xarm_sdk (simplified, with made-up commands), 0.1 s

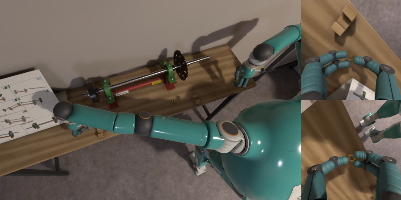R 342 -60 57, -1 1 -100, -89 45 2, 11, tips 0 -14 129, 12 15 131, -12 13 130. L 393 780 26, 1 0 -100, -62 78 0, 9, tips 0 14 129, 12 -15 131, -12 -10 129. Base. Camera 70 565 841, 39 -16 -91, -36 -93 1
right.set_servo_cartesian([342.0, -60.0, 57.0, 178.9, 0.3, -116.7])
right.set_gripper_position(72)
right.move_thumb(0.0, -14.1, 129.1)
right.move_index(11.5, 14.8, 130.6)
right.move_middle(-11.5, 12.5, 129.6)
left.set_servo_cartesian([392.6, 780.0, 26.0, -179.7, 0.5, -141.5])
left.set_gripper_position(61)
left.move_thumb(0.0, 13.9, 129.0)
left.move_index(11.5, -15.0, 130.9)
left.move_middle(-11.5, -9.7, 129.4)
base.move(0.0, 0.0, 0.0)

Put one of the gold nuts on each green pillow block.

right.set_servo_cartesian([342.0, -59.5, 57.1, 178.9, 0.3, -116.7])
right.set_gripper_position(47)
right.move_thumb(0.0, -12.4, 128.5)
right.move_index(11.5, 12.1, 129.6)
right.move_middle(-11.5, 11.8, 129.6)
left.set_servo_cartesian([392.6, 780.5, 25.5, -179.7, 0.4, -141.5])
left.set_gripper_position(0)
left.move_thumb(0.0, 11.1, 127.3)
left.move_index(11.5, -10.0, 128.8)
left.move_middle(-11.5, -9.6, 129.4)
base.move(-0.9, 6.7, 0.0)
